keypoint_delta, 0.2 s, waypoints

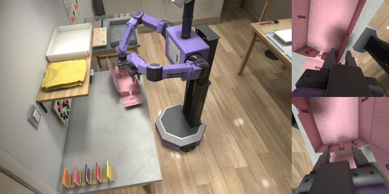R -243 1070 1274, -2 100 -1, -96 -2 -28, 67. L -138 1048 1132, 0 100 2, 91 -1 42, 34. Base. Camera 1150, -4 74 67, 100 6 0

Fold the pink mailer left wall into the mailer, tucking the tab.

R495509500510499502501502499 L492493441475497510534500516 B500500500
